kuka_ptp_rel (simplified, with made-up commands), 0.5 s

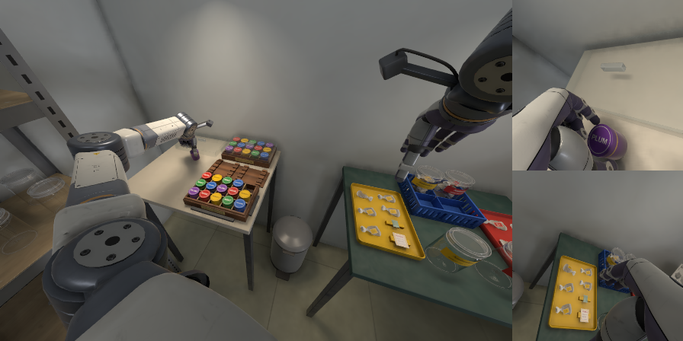R joints 117 21 -85 100 -99 93 -101, 519 -1 335, 0 0 -100, 100 0 0, 96, tips 15 -12 123, 21 106 124, 4 106 125, -13 107 122, -28 104 102. L joints 71 82 -83 63 60 -58 62, 477 774 48, 0 0 -100, -36 -93 0, 33, tips 15 -13 125, 15 -80 126, 7 -43 74, -10 -41 66, -22 -39 60. Torso joints 643. Base. Camera 115 54 543, 58 49 -65, 64 -77 0

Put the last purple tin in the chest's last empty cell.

L: GRIP(18.9)
L: SET_thumb({thumb_x 0.2, thumb_y -9.3, thumb_z 0.0})
L: SET_index({index_x 0.0, index_y 11.7, index_z 0.0})
